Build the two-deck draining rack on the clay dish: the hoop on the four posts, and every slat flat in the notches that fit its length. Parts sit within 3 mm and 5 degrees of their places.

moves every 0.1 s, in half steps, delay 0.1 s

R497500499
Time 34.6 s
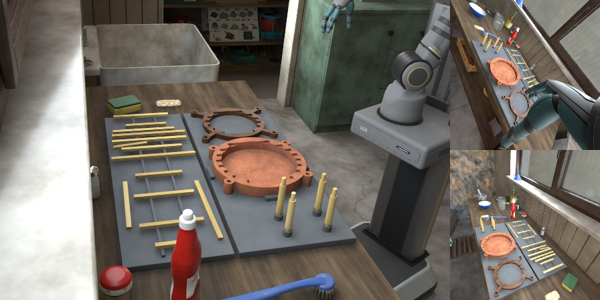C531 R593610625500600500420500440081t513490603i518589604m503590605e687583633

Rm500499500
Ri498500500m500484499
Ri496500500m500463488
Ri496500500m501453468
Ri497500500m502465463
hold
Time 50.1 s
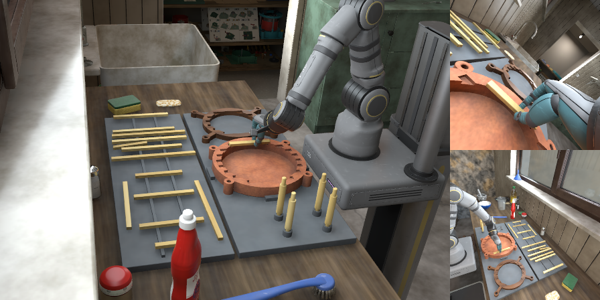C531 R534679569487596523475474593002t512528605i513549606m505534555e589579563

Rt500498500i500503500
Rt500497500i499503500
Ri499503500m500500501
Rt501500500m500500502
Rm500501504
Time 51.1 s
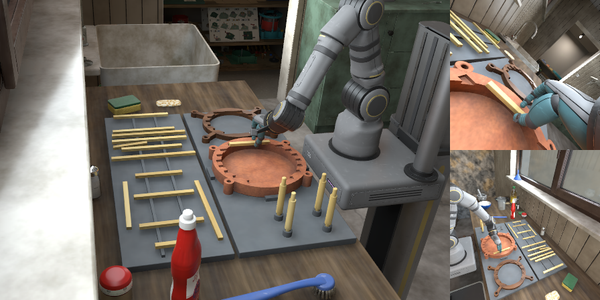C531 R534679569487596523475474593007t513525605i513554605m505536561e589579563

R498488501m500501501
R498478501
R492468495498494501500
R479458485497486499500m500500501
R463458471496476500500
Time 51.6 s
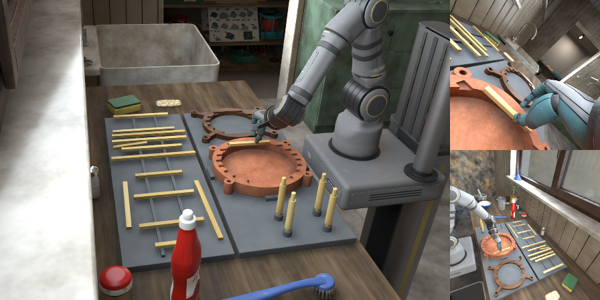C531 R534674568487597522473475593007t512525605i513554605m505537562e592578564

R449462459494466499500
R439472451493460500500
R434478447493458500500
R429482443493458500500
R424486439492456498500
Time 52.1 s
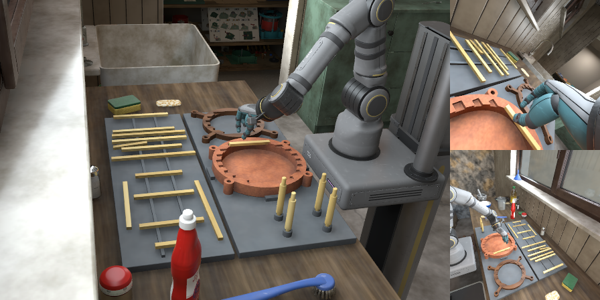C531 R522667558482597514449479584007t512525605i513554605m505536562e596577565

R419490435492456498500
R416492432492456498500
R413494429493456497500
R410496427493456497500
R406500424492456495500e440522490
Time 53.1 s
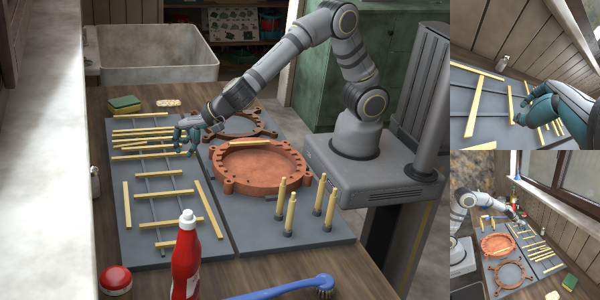C531 R486666527487599494408490539007t512525605i513554605m505536562e575586561

R413514429493456497500
R417516434495456496500
R423520437494456494500
R425522441496456493500
R430526445496458493500
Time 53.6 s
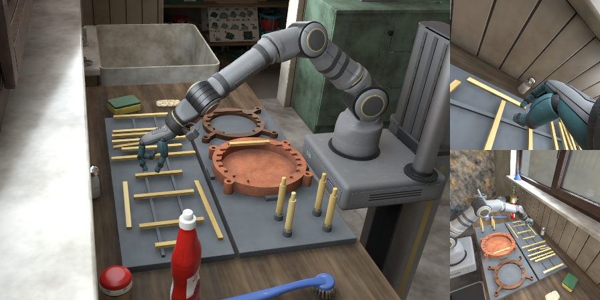C531 R466670510495599487400496504007t512525605i513554605m505536562e558600560

R434532447497462495500
R446538458497470495500
R460540470498480497500
R476536484496488498500
R489524493
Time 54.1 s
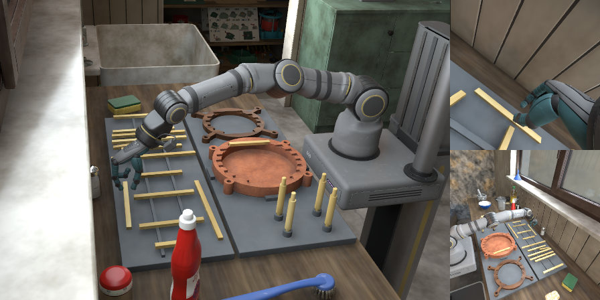C531 R454676500503599485402500481007t512525605i513554605m505536562e546624554

R496514498
R500504500500500500500
R500500500
hold
hold
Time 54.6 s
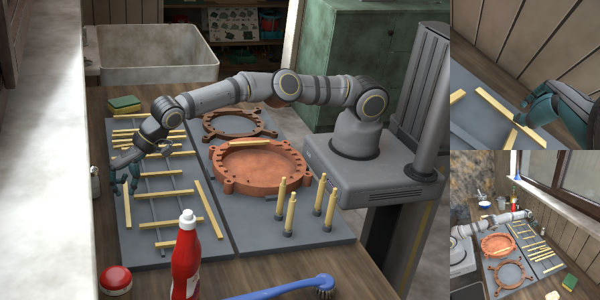C531 R453679499503599485402500478007t512525605i513554605m505536562e545630552

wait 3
R501498502
hold
R502498503
hold
hold
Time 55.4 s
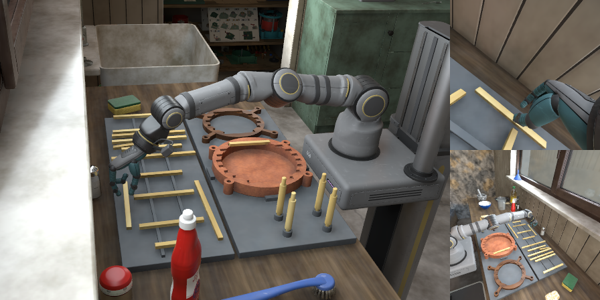C531 R453679499503599485402500479007t512525605i513554605m505536562e545630552

hold
R503514501t500498500i500502500
R506528501
R506536501i500501500
R504532502
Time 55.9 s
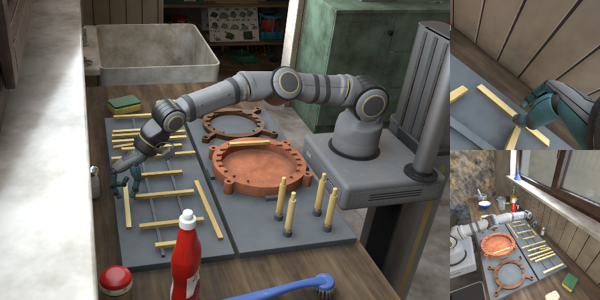C531 R454682499503599485402500479010t512524605i513555605m505537563e545629553

R501524502
R499516503
hold
R500502500
hold
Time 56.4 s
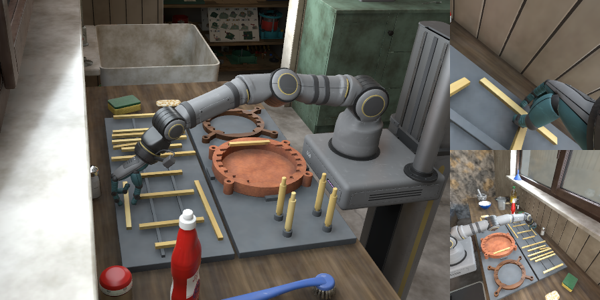C531 R454687499503599485402500479010t512523605i513555605m505537563e545630554

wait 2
Rt501504500i500498500
Rt501506500i500496500
Ri500496500
Rt500506500i500496500
Rt500506499i500496500
Rt500504499
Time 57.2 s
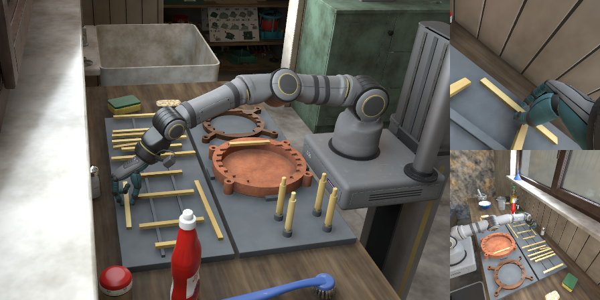C531 R454687499504599485402500478003t513528605i513551605m505537563e545630554

Rt500505498i500496498m500500499
Rt501506498i501495498m500500497
Rt500507498i501494498
R499494503m500500497
R499488503m500500497
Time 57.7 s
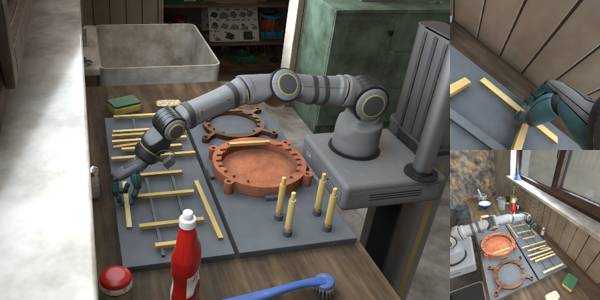C531 R454687499504599485402500479001t513529605i513550605m505537560e545630554

R502474503501502502500
R505460504501504502500t501505499i501495499m500500497
R518450514499512503500i501496499m500500499
R532446525499520503500e524408535
R549450538499530506500e538388535
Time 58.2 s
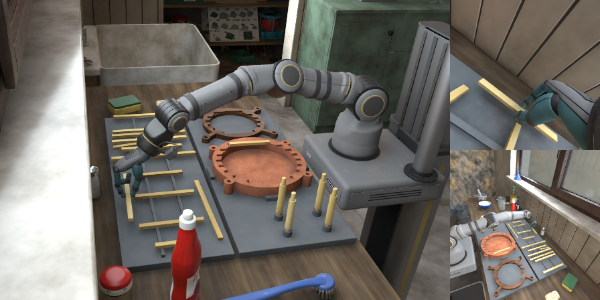C531 R455680500501599485402499483001t513530605i514550606m505537557e546625555

R559456546499538506500
R566464553499542506500
R572470559500546504500
R580474564501548506500
R583476566501548506500i500494498
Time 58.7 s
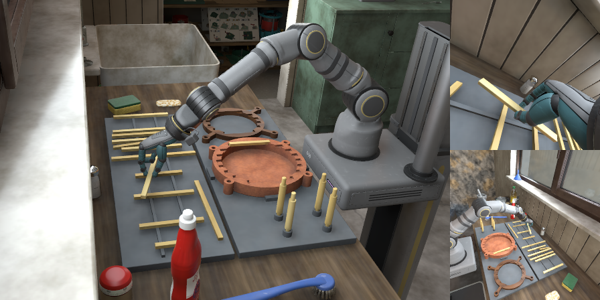C531 R469671511492599485401494512001t513530605i514551606m505537557e557601559

R590480569501548506500t501506498
R592484572503548505500m500500499
R596488575503548505500
R598490573505546504500
R598492573505546504500
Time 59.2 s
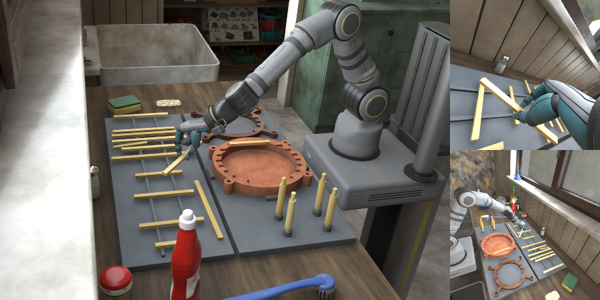C531 R486667525483598490411489543001t513530605i513550605m505537556e576586559

R598496573506548506500
R595500573506548506500
R594504571507548503500
R589506567507548503500
R585508565507548503500
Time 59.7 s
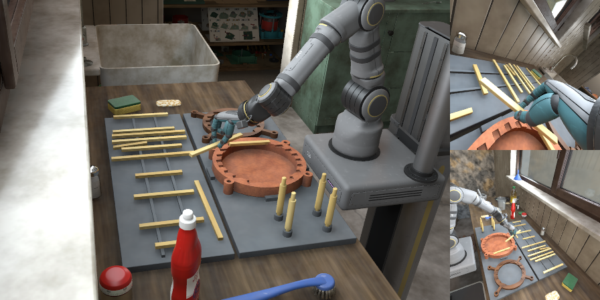C531 R509667543476597501435483574001t513530605i513550605m505537556e590579562

R579512559508548502500
R573516556507546500500
R567520550507544500500
R559524546506538501500
R549528538506530501500
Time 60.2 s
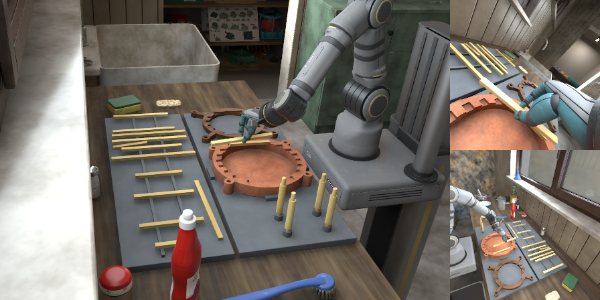C531 R526670557476596513464478591001t513530605i513550605m505537556e594578564

R537532529504522500500t501505499i501495499
R523528518503514498500i501496499
R511522510i501495499m500500501
hold
hold
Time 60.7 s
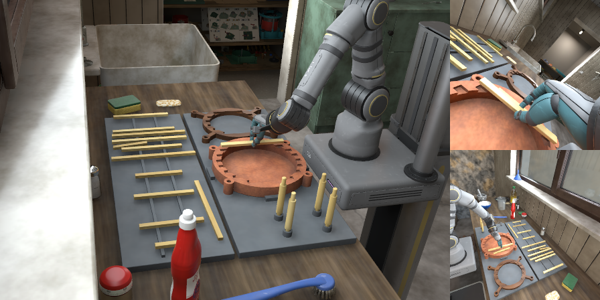C531 R533676562478596519476476594001t513530605i513550606m505537557e592579562

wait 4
R497500499
hold
hold
R498500501
hold
hold
Rt500504499m499498500
hold
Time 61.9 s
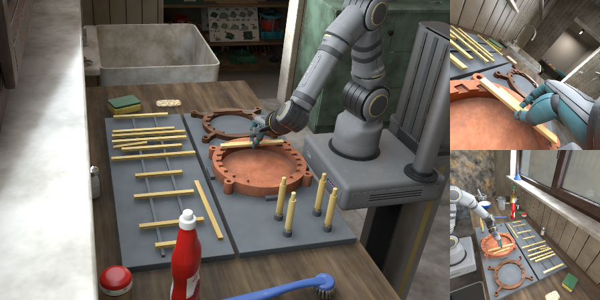C531 R532676562478596519476476594001t513530605i513550606m505537557e591579562

Rm500499499
hold
Rm500499499
Rm500499499
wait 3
R499504503500502500500
R499510503
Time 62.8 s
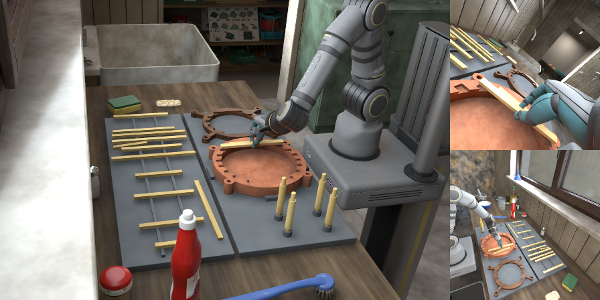C531 R532676562478596519476476594001t513529605i513550606m505535556e591579562

R501510502
R500510500
hold
R499504498
R499502498
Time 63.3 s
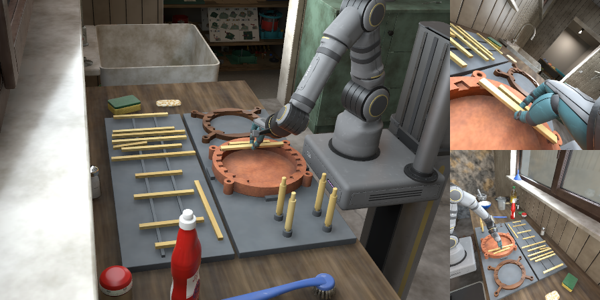C531 R533678562478596519477476594001t513529605i513550606m505535556e590580561

R500504500497500499500
R498504501492500498500
R498502504483500496500
R497502507475500494500
R498502508472500494500
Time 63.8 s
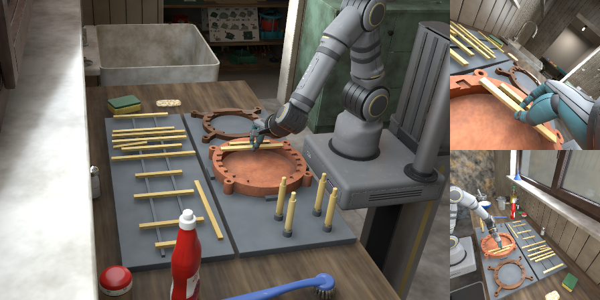C531 R532679561479597515477480595000t513529605i513550606m505535556e590579562

R499502506481500496500
hold
R498500501497500499500
hold
hold
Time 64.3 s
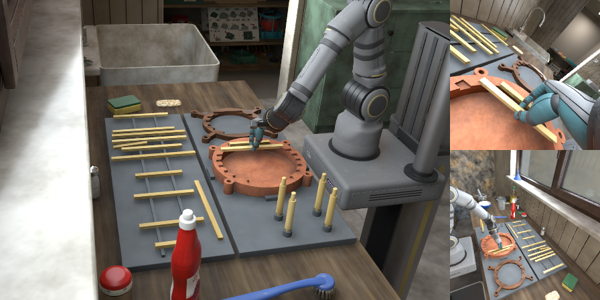C531 R532679562482598503476493597000t513529605i513550606m505535556e594578565

Rt500503499i500496499m500500499
Rt500501500i500499500
Rt500499500i500501500m500500501
Rt500499500i500501500m500500501
Rt500498500i500502500
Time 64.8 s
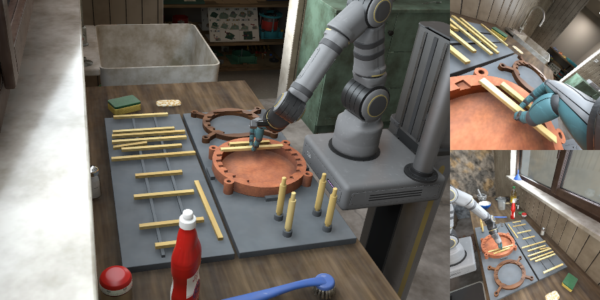C531 R532679562482598503476493597002t513529605i513551606m505535555e594578565

Rt500497500i500503500
hold
Rt500497500
Rt500499500m500500501
hold
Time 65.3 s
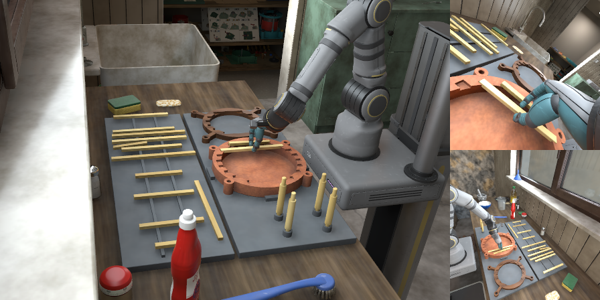C531 R532679562482598503476493597007t513525605i513554606m505535556e594578565

hold
hold
R498498501
R498496501i500499500m500500501
R498492501m500501503
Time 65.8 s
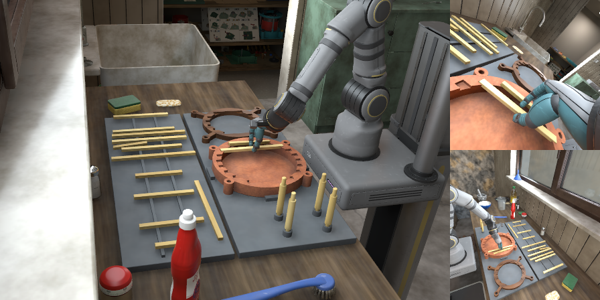C531 R532679562482598503476493597007t513525605i513555606m505535557e594578565

R498482501
R497472502m500501503
R481460507i499499499m500501503
R460452511499500498500t500501499m500500502
R430452520497500499500m500501501
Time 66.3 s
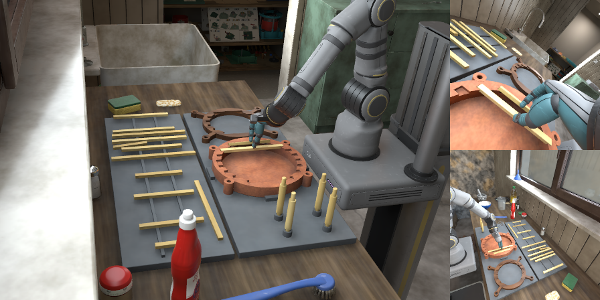C531 R532675562482598503476493597007t513525605i513554606m505536560e597577566

R405458526497500499500m500501501
R388468532497500499500
R382478534497498499500
R380486535497498499500
R378492536e419528499
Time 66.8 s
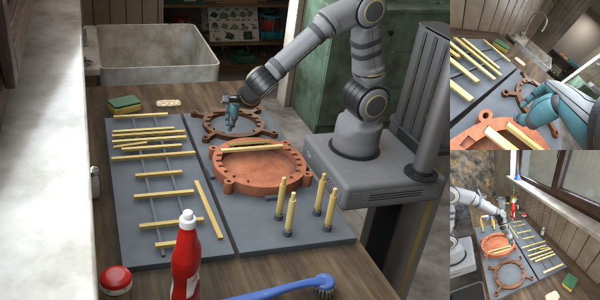C531 R512666567484599501476495597006t513526604i513553605m505537562e590579566

R378498536498498501500
R378504536
R380510535496500500500
R380514535
R382520534496498500500
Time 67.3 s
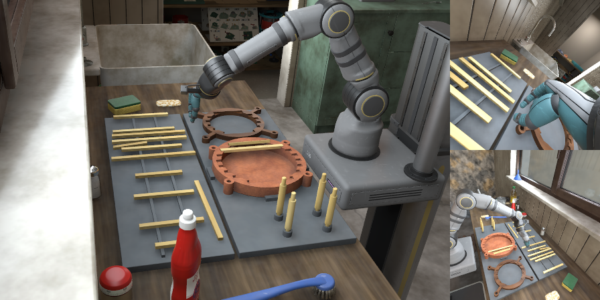C531 R485666575485599499476497597006t513526604i513553605m505537562e571587565

R384526532
R394534531
R409542524498500501500
R435544517498500501500
R457540510
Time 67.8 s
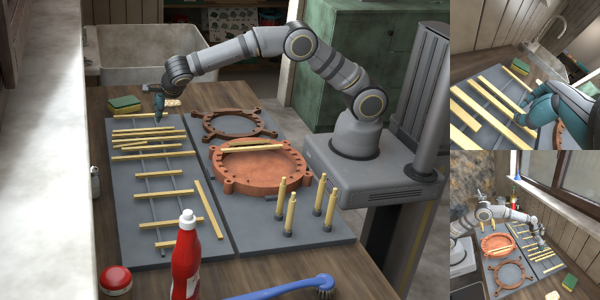C531 R463670581485599497475499597006t513526604i513553605m505537562e553605567

R478530507
R490518504
R498508501
hold
hold
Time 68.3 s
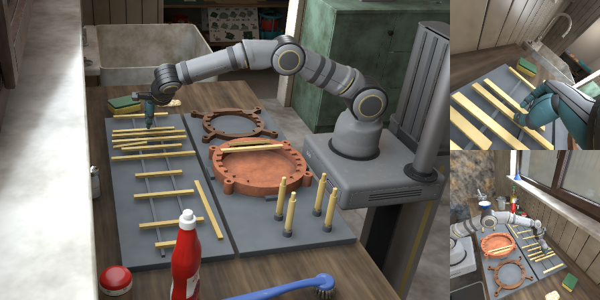C531 R456678583485599496475500597006t513526604i513553605m505537562e548613567

hold
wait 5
R506514501
R508528502
R508534502
R504530502
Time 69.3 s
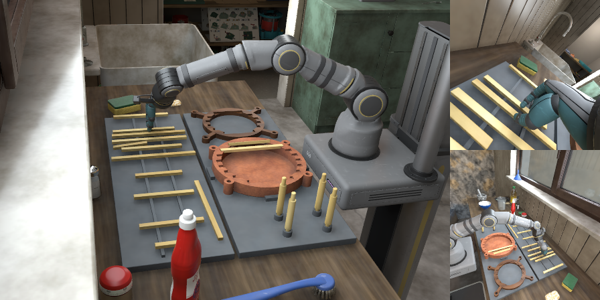C531 R457681583485599496475500597006t513526604i513553605m505537562e548613567

R501524502
R500516500
R500508500
hold
hold
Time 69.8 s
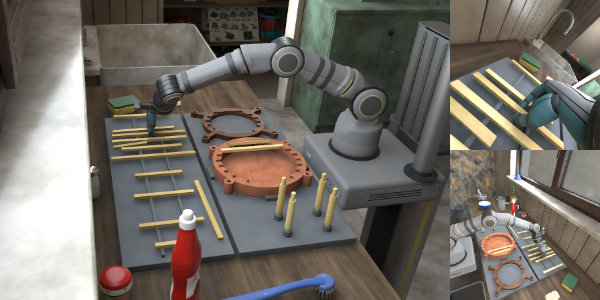C531 R457685583485599496475500597006t513526604i513553605m505537562e547614567

hold
Rt500502500i500498500
Rt500504500i500496500
hold
Rt500504500i501496500
Rt500501499i500498499
Rt501504498i501495498m500500498
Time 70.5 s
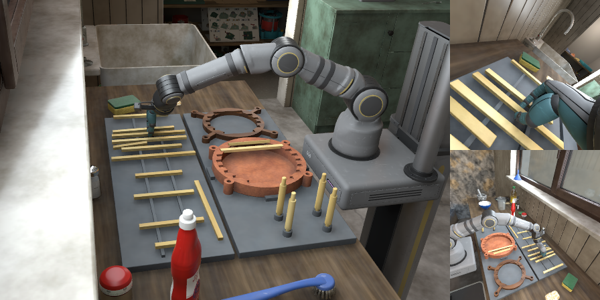C531 R457685583485599496475500597003t513528604i513551606m505537562e547614567

Rm500500497
R500494500t501505499
R500488500t500505499m500500497
R502474499
R506462499m500500497
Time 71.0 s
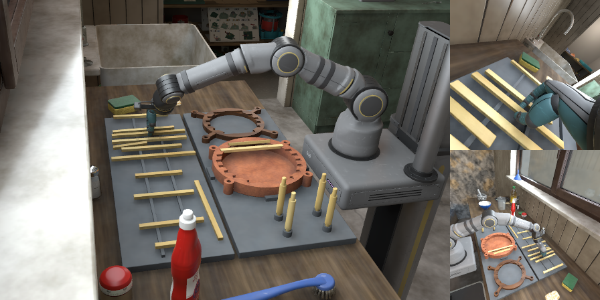C531 R457684583485599496475500597002t513528604i513549605m505537559e548614567

R524450492503500501500
R544444484506500501500
R571444474508500502500e557416490
R592450466508500502500
R606458462510500501500
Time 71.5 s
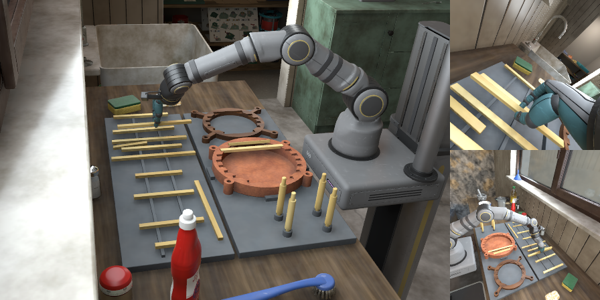C531 R463674581484599499475497597002t513529604i513550605m505537556e554603566

R613468458510500501500
R615476457510500501500
R616484459508502502500
R616488459508502502500
R616494459508502502500
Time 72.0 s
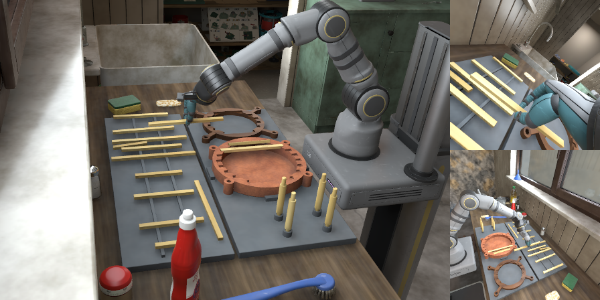C531 R485667573482598505475490596002t513529604i513550605m505537556e572587562

R616498459510500501500
R616502459510500501500
R616508459510500501500
R613514458510502501500
R605522461510502501500
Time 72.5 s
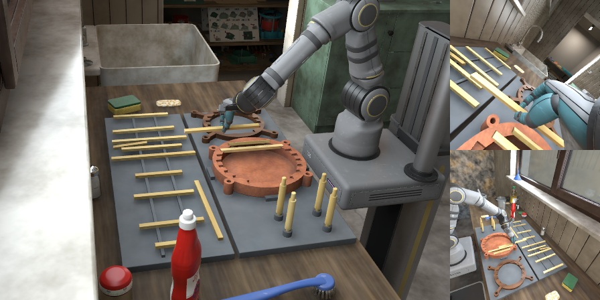C531 R513667563479597513475482595002t513529604i513550605m505537556e588580562

R595530464510502501500
R575534472
R552536482504500500500
R530532491
R513524494
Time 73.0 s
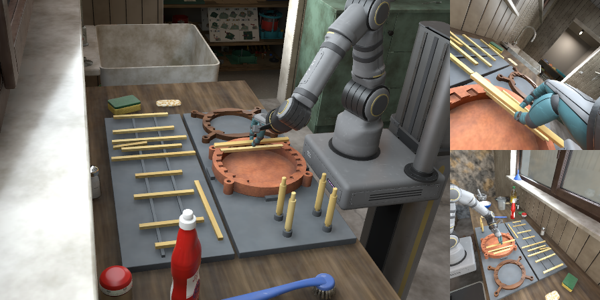C531 R532672556478596519476476594002t513529604i513550605m505537556e592579561

hold
hold
hold
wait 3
R497500502
hold
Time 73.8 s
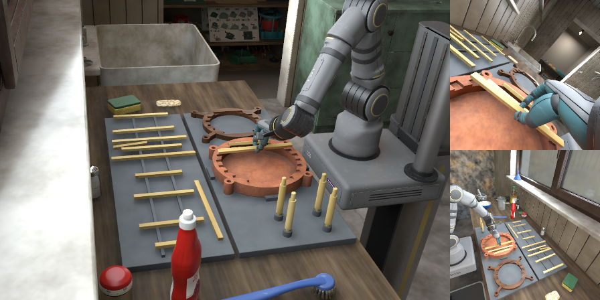C531 R534676555478596519476476594002t513529604i513550605m505537556e591579559

Rt501505499
hold
hold
Rt501505499m499498500
hold
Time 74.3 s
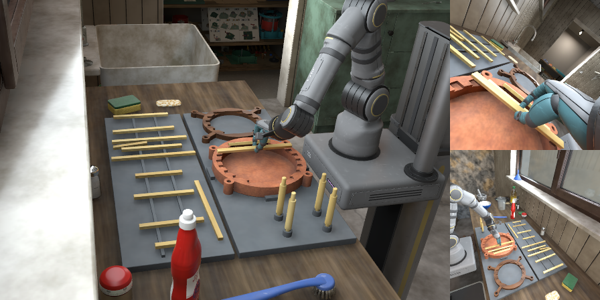C531 R534676555478596519476476594002t513529604i513550605m505537556e590579559

hold
Rm500499499
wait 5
R501506502
R501512502502500499500
R501514502
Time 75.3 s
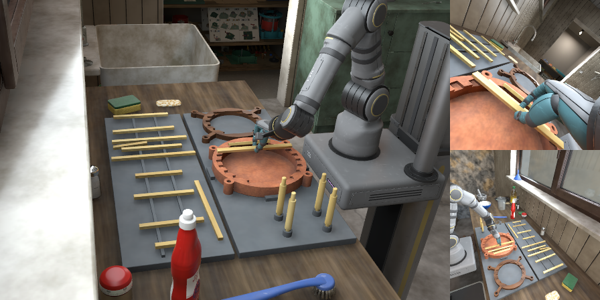C531 R534676555478596519476476594001t513529604i513550605m505535555e590579559

R500510500
R500506500
R500504500
R500504500
R499504498497500499500
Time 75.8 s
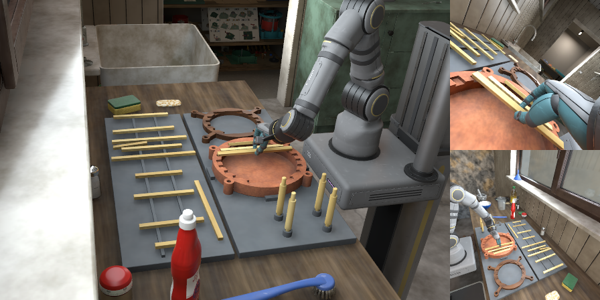C531 R535678555479596520476475594001t513529604i513550605m505535555e589580558

R498502501492500498500
R498502504482500494500
R497502507475500494500
R497504507472500494500
R497502507481500496500
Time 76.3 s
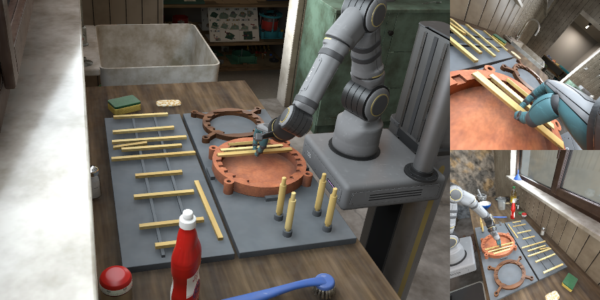C531 R534679555481597512476484596000t513529604i513550605m505535555e591579560

hold
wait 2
Rt500503499i500497499m500500499
Rt500501500i500499500
Rt500499500i500501500m500500501
Rt500499500i500501500m500500501
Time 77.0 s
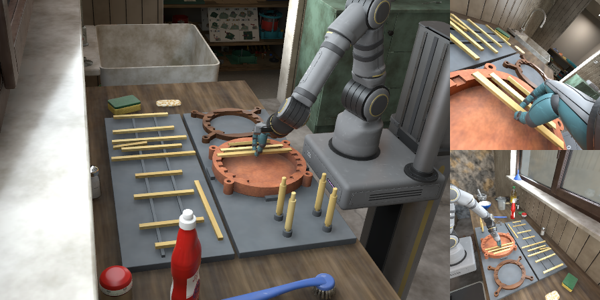C531 R534680556483598503475492597001t513529604i513551605m505535555e593578562

Rt500499500i500501500
hold
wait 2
R500498500
R500496500
R500492500
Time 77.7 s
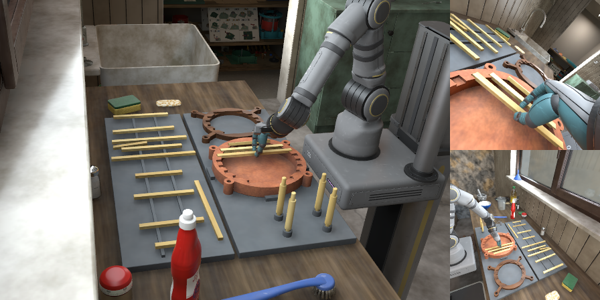C531 R534680556483598503475492597003t513528604i513552605m505535556e593578562

R498482501
R498472504t500499500m500500502
R495462515497500499500t500498500
R490454530496500498500i500501500m500502504
R486460546494500499500m500501504
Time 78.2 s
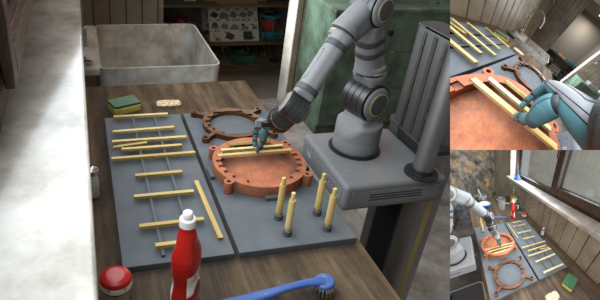C531 R534676556483598503475492597003t513527604i513552605m505534557e596577565

R482470558494500499500
R479486565494500499500
R479496565494500499500m500501501
R481508557494500499500i499500500
R485516544m500501501
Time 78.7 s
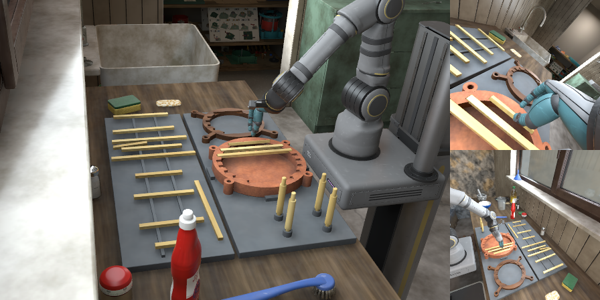C531 R531669568484599498475497597006t513526604i513553605m505535561e603576570

R491518527497498499500
R496514512
R498508504m500500501
hold
hold
